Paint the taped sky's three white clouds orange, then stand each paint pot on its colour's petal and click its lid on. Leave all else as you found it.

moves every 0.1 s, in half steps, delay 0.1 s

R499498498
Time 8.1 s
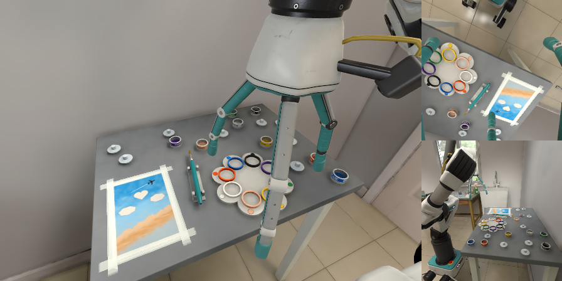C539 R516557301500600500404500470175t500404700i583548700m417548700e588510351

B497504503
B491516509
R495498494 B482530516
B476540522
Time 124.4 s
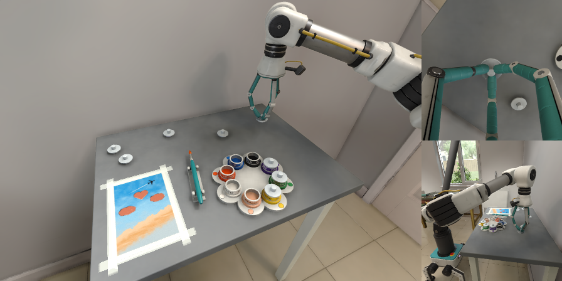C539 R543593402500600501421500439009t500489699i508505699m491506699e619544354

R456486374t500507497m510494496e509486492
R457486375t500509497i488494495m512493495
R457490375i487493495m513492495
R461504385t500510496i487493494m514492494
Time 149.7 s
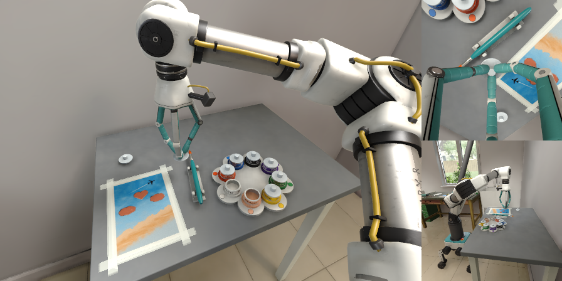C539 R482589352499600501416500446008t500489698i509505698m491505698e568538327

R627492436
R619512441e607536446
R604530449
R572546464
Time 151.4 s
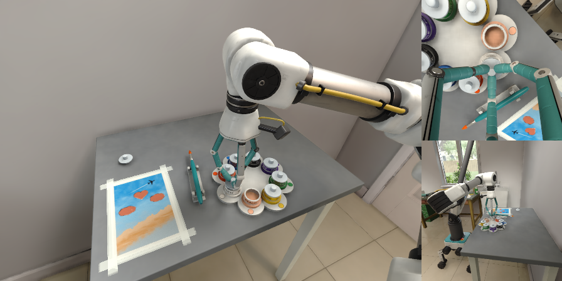C539 R513599338500600500416500446008t500490698i509505699m491505698e598550314

R499518498
R497520497
R497522497
hold
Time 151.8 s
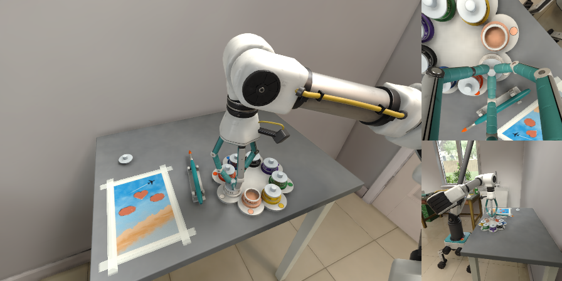C539 R513601338500600501416500446008t500489698i509505698m491505698e598550314

R499520498
hold
hold
hold
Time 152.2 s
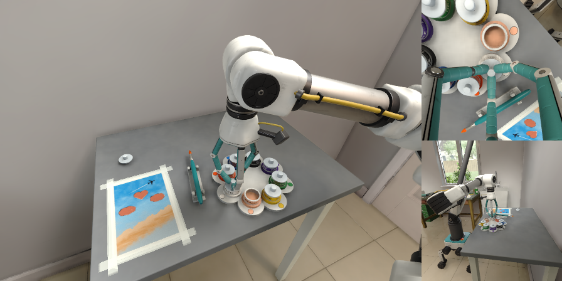C539 R513601338500600501416500446008t500489697i509504698m491505698e598551314

R500510497t500505499i493496498m507496498
R500502497t500499500i500500501m500500501
R500500497i501500500m499500500
R500496497t500498500i501501500m499501500
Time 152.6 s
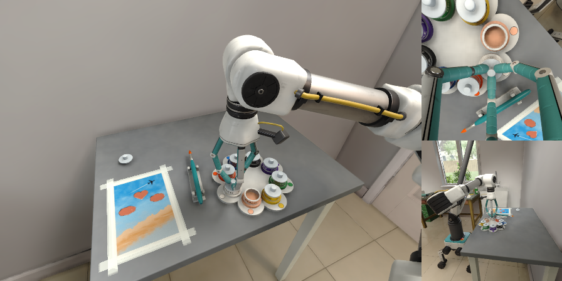C539 R513601338500600500416500446010t500487698i510505698m490505698e598551314

R497482497t500498500i502501500m498501500
R492466499t500497500i502501500m498501500e492482499
R471444507t500491501i510506501m491505501
R446432518t500491501i510506501m490506501
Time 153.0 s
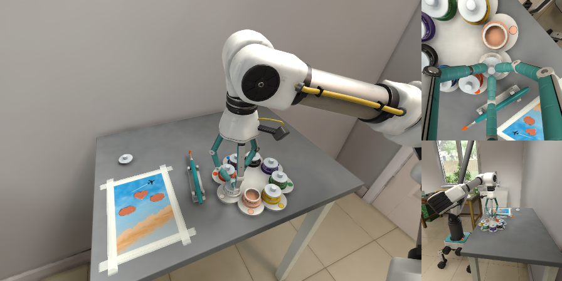C539 R512597338500600500416500446019t500483698i514507698m487507698e597548314

R414446530t500492501i508505501
R391468540t500496501i504503501m496503501
R377490544e390468554
R371500547e386472549
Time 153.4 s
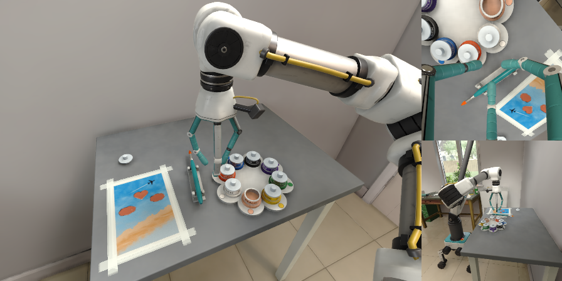C539 R496590344500600499416500446038t500475699i522513700m478513699e581541322

R371504547m499500500
R371504547
R372506548
R372506548
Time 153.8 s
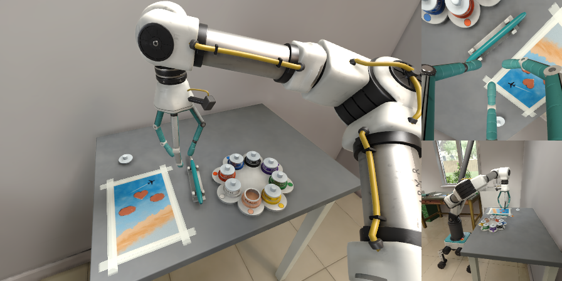C539 R474591353501600499416500446039t500475699i522513700m478513700e560537329

R371506547e374500523
R371506547e370502516
R372508546e366504508
R375512546e362514504
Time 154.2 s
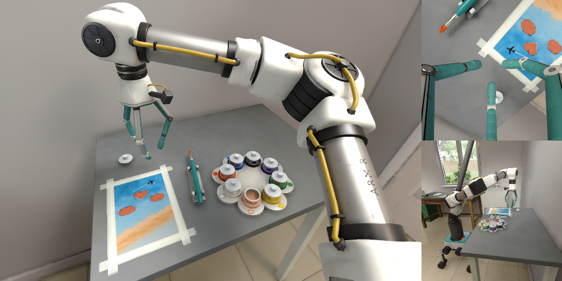C539 R455592360500600499416500446039t500475699i522513700m478513700e544537332

R385526542e374520499
R403542535
R433548524
R462546512
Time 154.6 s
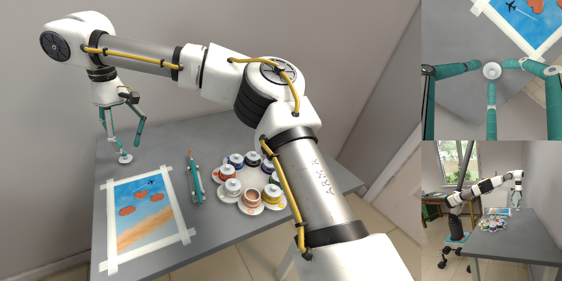C539 R435598367501600499416500446039t500475699i522513700m478513700e519540332

R487530503
hold
hold
hold
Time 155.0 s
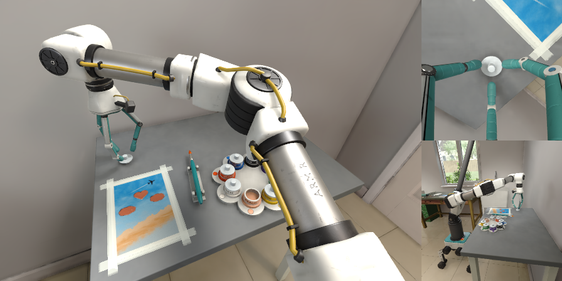C539 R434602368500600500416500446039t500475699i522513700m478513700e518542332

hold
R499512498t500505500i495497500m505497500
R499526498t500511500i490494500m510495500
R499526498t500512500i489494500m510494500
Rt500511500i490494500m510494500
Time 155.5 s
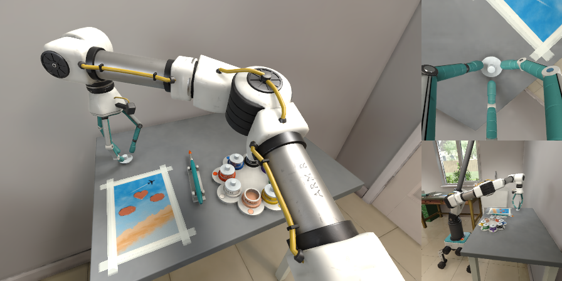C539 R434605368500600500416500446023t500482699i516509700m484509700e518544333

Rt500504499i494497498m506497498
Rt500501500i498499500m501499500
R500500497t500504499i494497498m505497498
R500496497t500510497i489493496m511494496
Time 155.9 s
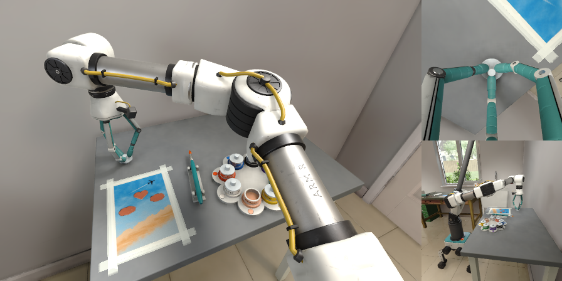C539 R434606368500600500416500446012t500488699i510506700m489506699e519544333

R502482496t500514494i482490492m518490492
R505464493t500513495
R523438487500498500500e517474493
R547422478i483490493e544466493
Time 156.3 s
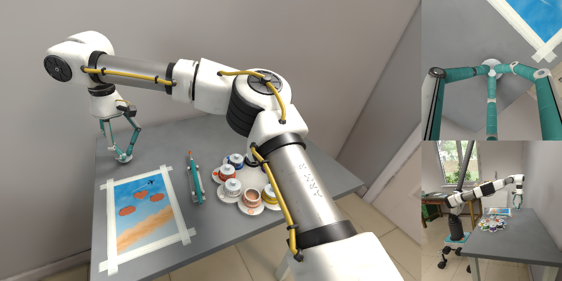C539 R434603368500600500416500446008t500491698i509506699m490506699e519542332

R579428465500494500500e580464497
R604448451500492500500
R620470445500490500500
R626480443500488500500
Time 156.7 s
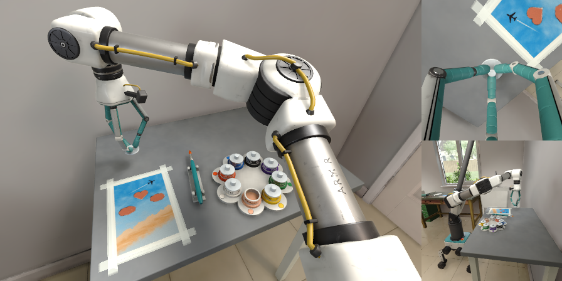C539 R447593363500600500418500443008t500491698i509506699m490506699e537537332

R627486442499488498500
R628490443499488498500e626508483
R628490443499488498500e628512476
R629490440499488498500e624512468
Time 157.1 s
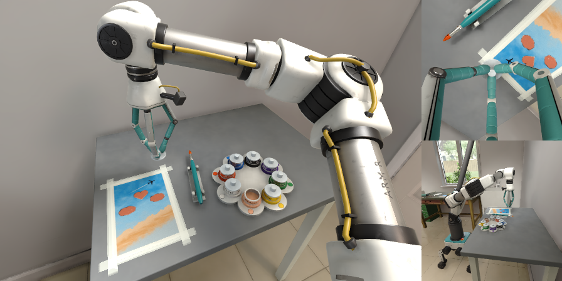C539 R469591354499600501422500437008t500491698i509506699m490506699e559538330

R627490442499488498500e621520465
R627492442499488498500e619522457
R628490443499488498500
R627490442499488498500
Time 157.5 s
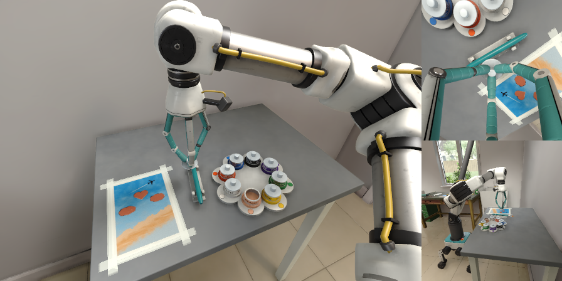C539 R488590346499600501426500433008t500491698i509506699m490506699e575540325

R627492442499488498500
R626496443499488498500
R615512447
R601530454499494498500
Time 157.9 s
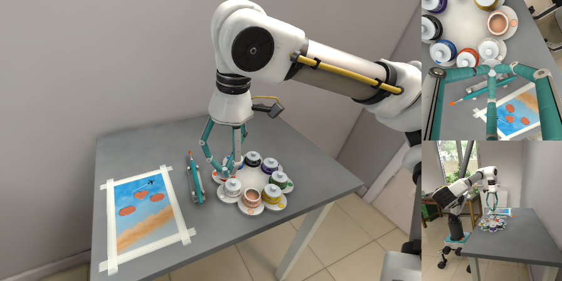C539 R513589335499600501432500427008t500491698i509506699m490506699e599548312

R569544469
R537544481
R513530491
R503516495
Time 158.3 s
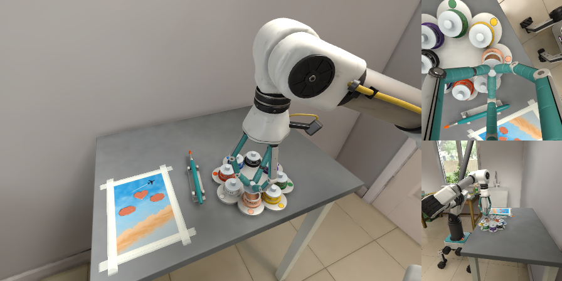C539 R524596331499600500433500426008t500491698i509506699m490506699e607554306

hold
hold
hold
R499502498
R499506498
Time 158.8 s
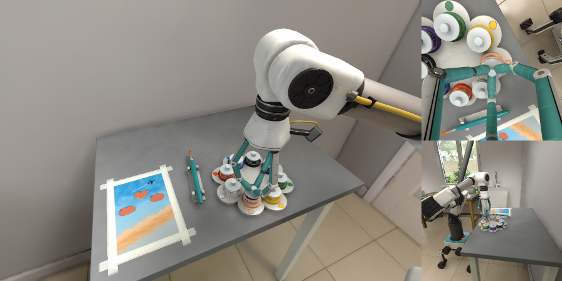C539 R524597330500600500433500426008t500491698i509506699m490506699e607555306

R499510498e505502493
R500512497
R499514496
R499516496500498500500
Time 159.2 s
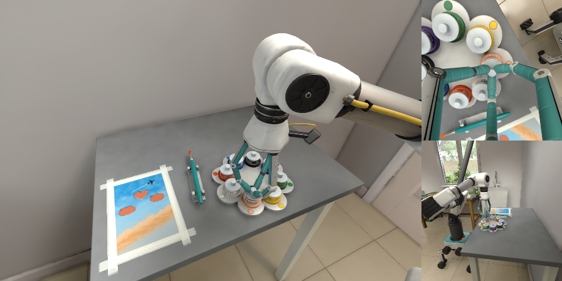C539 R525599331500600500433500426008t500491698i509506699m490506699e608555305

R499518498
R499522498
R499522498
hold
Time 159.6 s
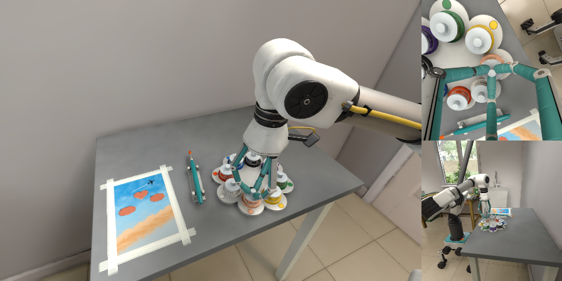C539 R524601331500600500434500425008t500490698i509505698m490505698e608555305

hold
R499510498t500509497i488493496m513493496
R499504498t500503499i496497499m504498499
R500500497t500499500i501500500m499500500
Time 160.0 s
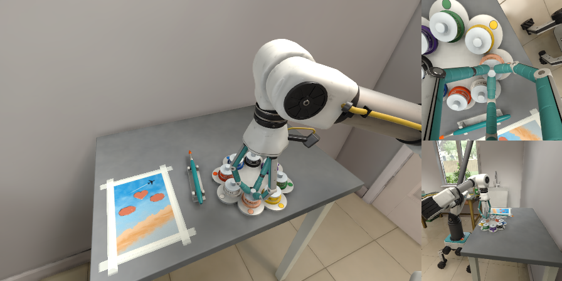C539 R524601330500600500434500425008t500490698i509505698m490505698e608555305

R500496497t500499500i501501500m499501500
R500480497t500498500i501501500m498501500
R500460497t500498500i502501500m498501500
R499444496t500494500i506503500m495503500
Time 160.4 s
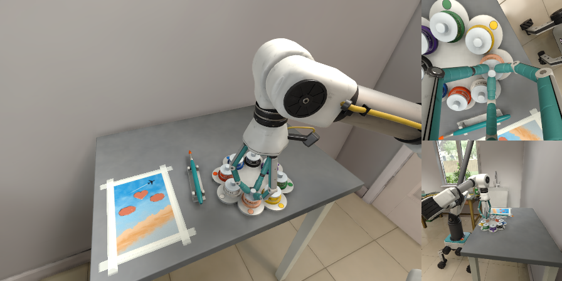C539 R525600331500600500434500425013t500488698i510506698m488506699e608555306

R499442496t500488501i511506501m490506501
R497458497t500486501i512507501m489507501
R497476497i509505501
Rt500495500
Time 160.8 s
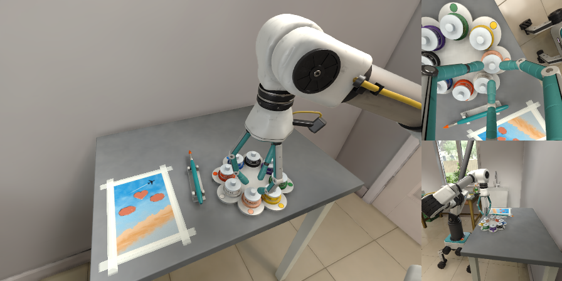C539 R524592331500600500434500425038t500474699i522513699m478513699e606552306

hold
hold
hold
R499480498t500495500i505503500m495503500
R499456498t500489500i510506500m490506500
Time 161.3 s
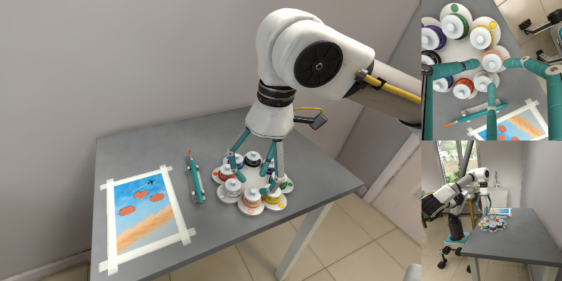C539 R525591330500600500434500425044t500471699i525514700m476514699e606552306

R499424498t500484500i514508500m486508500e484466503
R497402497t500483500i515509500m485509500
R497404497502502499500t500483500i515509500m484509500e482448497
R499420496t500483500i516509500m484509500e485454495
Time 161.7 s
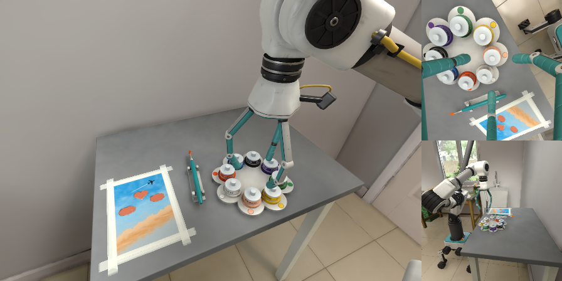C539 R524577331500600500434500425088t500449699i543525700m457525700e603545307

R499450496t500483500i516509500m484509500e493470492
Rt500483500i516509500m485509500e499488496
Rt500483500i515509500m485509500
Rt500483500i515509500m485509500
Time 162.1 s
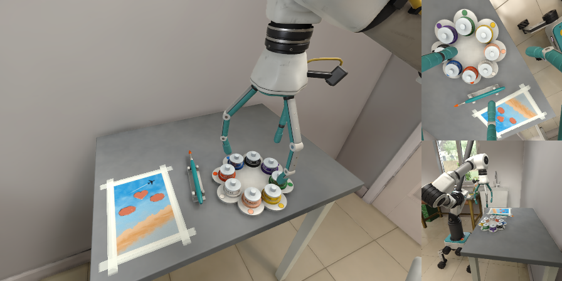C539 R524571331500600500433500426128t500429700i561535700m439535700e602540306

Rt500483500i515509500m485509500
Rt500483500i515508500m485508500
Rm490506500
Ri505503500
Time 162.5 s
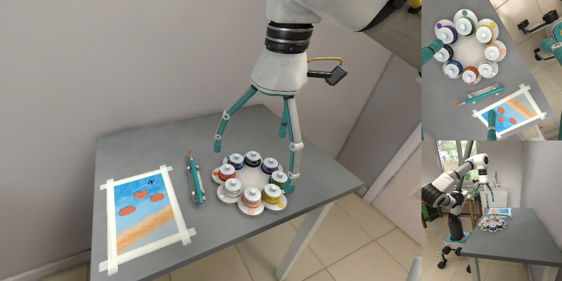C539 R524571330500600500433500426175t500405700i583547700m417548700e602540306

hold
hold
hold
hold
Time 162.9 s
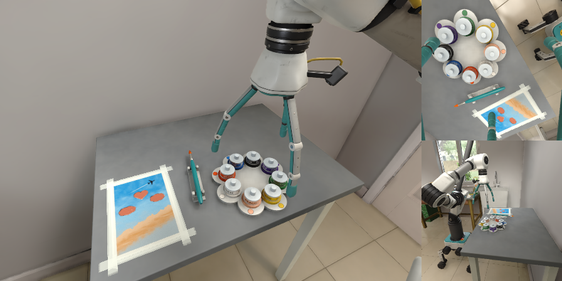C539 R524571330500600500433500426175t500404700i584549700m416548700e602540306

hold
hold
hold
hold
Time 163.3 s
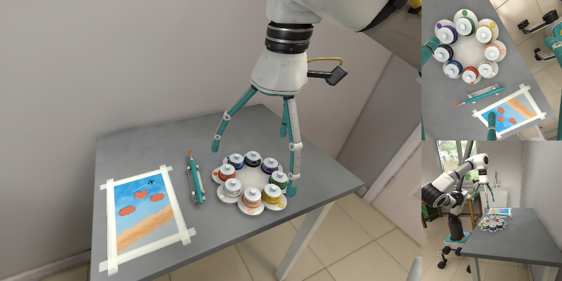C539 R524571330500600500433500426175t500404700i584549700m417548700e602540306

done
